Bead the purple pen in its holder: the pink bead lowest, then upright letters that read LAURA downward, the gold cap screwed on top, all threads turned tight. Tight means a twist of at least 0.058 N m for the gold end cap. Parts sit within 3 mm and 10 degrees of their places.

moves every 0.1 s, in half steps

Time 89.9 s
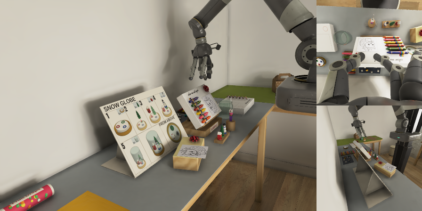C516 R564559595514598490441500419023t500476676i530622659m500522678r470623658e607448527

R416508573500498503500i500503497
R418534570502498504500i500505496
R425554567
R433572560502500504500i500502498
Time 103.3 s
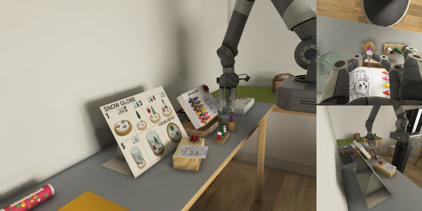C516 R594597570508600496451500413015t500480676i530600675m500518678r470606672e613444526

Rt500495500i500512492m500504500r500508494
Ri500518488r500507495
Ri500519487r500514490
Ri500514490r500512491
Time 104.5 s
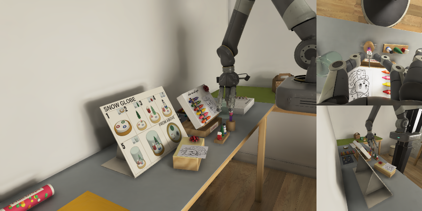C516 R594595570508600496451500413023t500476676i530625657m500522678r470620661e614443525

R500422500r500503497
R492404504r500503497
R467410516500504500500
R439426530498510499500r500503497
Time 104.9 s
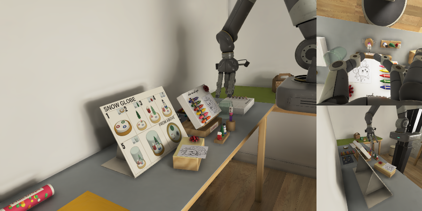C516 R591576571507600496450500413023t500476676i530624657m500522678r470619662e623437516

R417436544498514499500r500503497e472510502
R406442549498514499500r500503497
R401448550500516500500r500503497
R398456550500518500500r500504496
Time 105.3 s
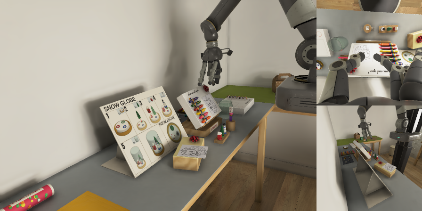C516 R572563581507600495441500420023t500476676i530624657m500522678r470616664e616440518

R394470552500518500500
R393488554500518500500r500506495
R395516550500518500500
R399540548502518501500
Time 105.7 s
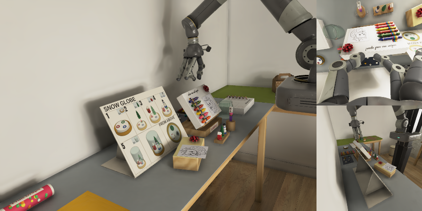C516 R549560592507600493430500429023t500476676i530624657m500522678r470617664e601451527

R407562544502518501500r500505496
R415578540500518503500r500505496
R426592535502518504500r500505496e437588536
R436602531503518502500r500504496
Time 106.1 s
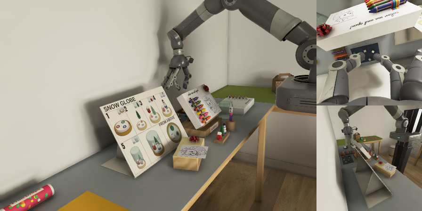C516 R530576601506600492421500439023t500476676i530624657m500522678r470622660e586470537

R447610523502516501500r500503497
R456614520502516501500
R467614516502518504500
R475610511502516504500
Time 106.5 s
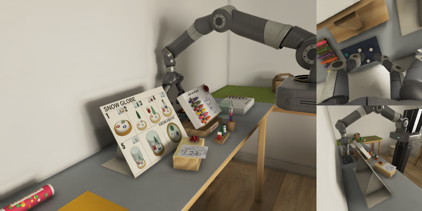C516 R520600605505600492413501450024t500476676i530624657m500522678r470624657e577491544

R483590507500512503500
R489564505502508501500
R496532502
hold
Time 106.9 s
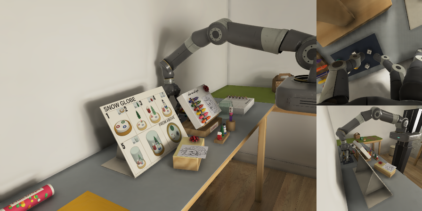C516 R517614606505600492410501456024t500476676i530624657m500522678r470625657e575502546

R500500500
hold
R500502500
R500512500
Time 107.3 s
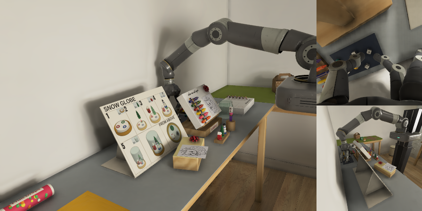C516 R517614606504600492410500456024t500476676i530624657m500522678r470625657e575502546

R500524500
R499534502
R497538500
R500534500
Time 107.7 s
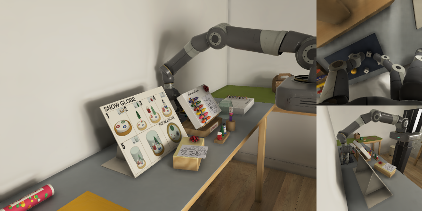C516 R517622606504600492410500456024t500476676i530624657m500522678r470625657e574507547

R500524500
R500510500
R500502500
hold
Rt500504500m500496500
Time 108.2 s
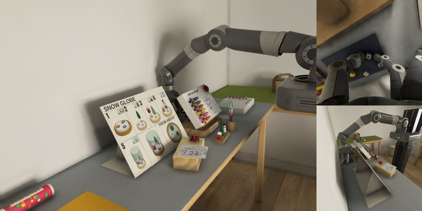C516 R517624606504600492410500456024t500476676i530624657m500522678r470625657e574509548

Rt500505500
Rm500496500
Rt500505500m500495500
Rt500504500
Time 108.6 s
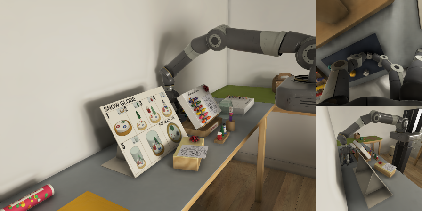C516 R517624606504600492410500456014t500480676i530624657m500518678r470625657e574509548

Rt500503499m500496498r500499501
Rt500505498i500496503m500491496r500493506
Rt500508496i500493506m500486494
Ri500493506r500492506
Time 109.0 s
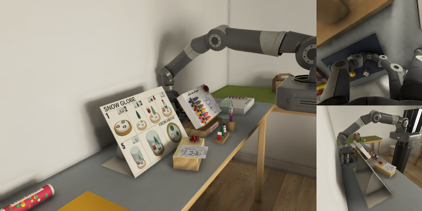C516 R517624606504600492410500456011t500482675i530621660m500516677r470620661e574509548

Rt500509497i500492506r500492506
Rt500508497i500492506r500492506
Ri500492506r500492505
Ri500492505r500492505
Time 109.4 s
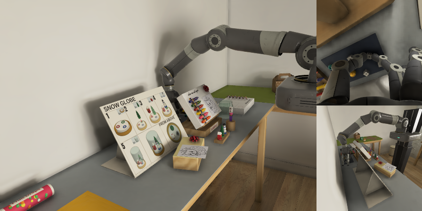C516 R517624606504600492410500456010t500483675i530612667m500516677r470610668e574509548

R500496500i500492505r500492505
R500480500r500492505
R501460498i500494503r500492504
R506432499500498500500
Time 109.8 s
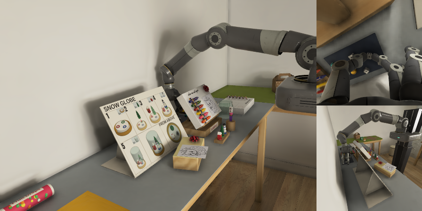C516 R517620606504600492410500456010t500483675i530604672m500516677r470601674e574506547

R512412497500494500500i500495502r500496502
R519400494500488500500i500495502r500496502e515420479
R527396490500484500500e519416474
R532396486500484500500i500496502
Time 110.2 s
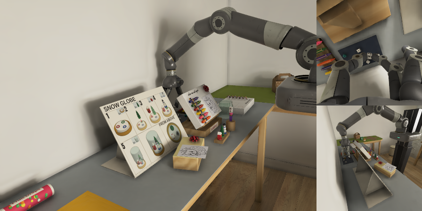C516 R521599605504600493414500449010t500483675i530597675m500516677r470595676e578488543

R536398484500484500500
R542400483498482499500
R546404481500482497500
R553408477500482497500
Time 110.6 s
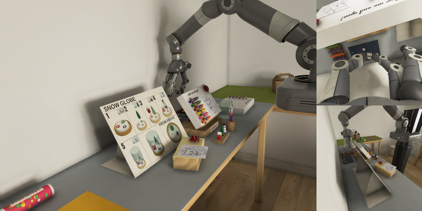C516 R530577601504600495422500438010t500483675i530595676m500516677r470595677e587469537

R560412471498482499500
R569422468498480499500
R577434464500480497500
R585452457500482497500
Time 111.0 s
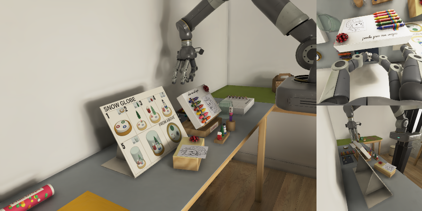C516 R545560595505600496432500427010t500483675i530594677m500516677r470595677e600452528

R593468453497482498500
R596488451497482498500e559450456
R596504451500484497500
R595516450500486497500
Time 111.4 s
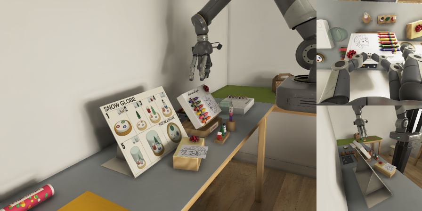C516 R565557584506600496442500419010t500483675i530594677m500516677r470595677e614440518

R595524453497488498500
R594532454497488498500
R587538454500488497500
R575546460500490497500
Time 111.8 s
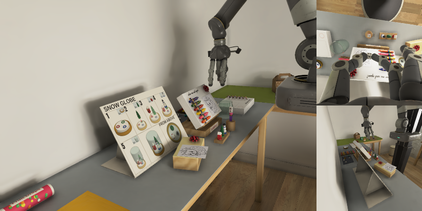C516 R586563574507600496450500413010t500483675i530594677m500516677r470595677e625435511

R559552469498492499500
R533552484
R511544495
R501526498
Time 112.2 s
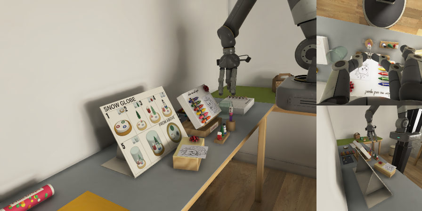C516 R594574570507600496453500412010t500483675i530594677m500516677r470595677e625435513

R500508500
R500500500
R500500500500498500500
hold
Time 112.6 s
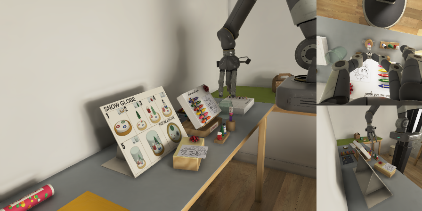C516 R594575570508600496454500411010t500483675i530594677m500516677r470595677e625435514

hold
hold
R500504500
R497508500
R498510499500498500500
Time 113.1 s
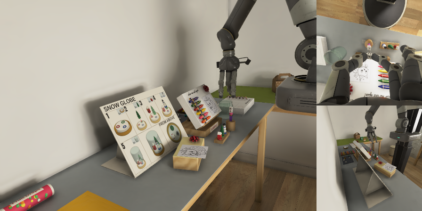C516 R594576570508600496454500411010t500483675i530594677m500516677r470595677e624436514

R500510500
R500508500
R500506500
R500508500
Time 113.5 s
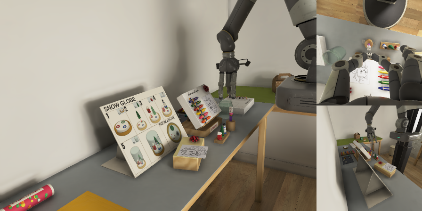C516 R594578570508600496455500411010t500483675i530594677m500516677r470595677e623436515

R500510500
R500510500
R500508500
R500508500
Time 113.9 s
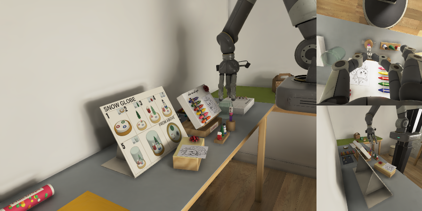C516 R594580570508600496455500411010t500483675i530594677m500516677r470595677e622437516

R500508500
R500506500
hold
hold
hold
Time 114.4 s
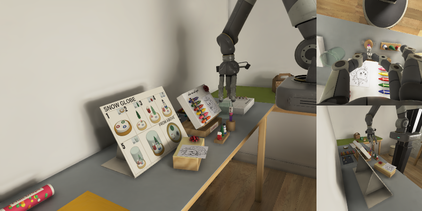C516 R594582569508600496455500411010t500483675i530594677m500516677r470595677e621437517

R500512503
R502528501
R502540501
R502546501
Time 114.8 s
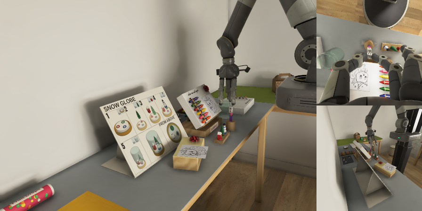C516 R594587570508600496455500411010t500483675i530594677m500516677r470595677e618440520

R501540498
R501528498
hold
R502504501
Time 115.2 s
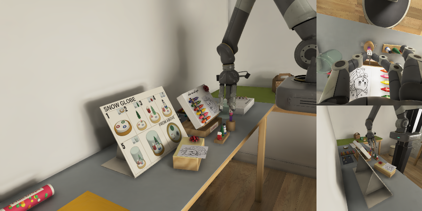C516 R594593570508600496455500411010t500483675i530594677m500516677r470595677e615442524

hold
R500500500
Rt500506498m500490496
Rt500502499m500496499
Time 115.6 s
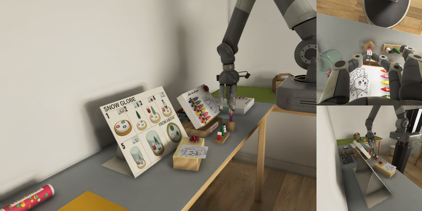C516 R594593570508600496455500411010t500482675i530594677m500516677r470595677e615442524

Rt500499500m500501500
Rt500498500m500502500
Rt500497500m500503500
Rt500496500m500503500
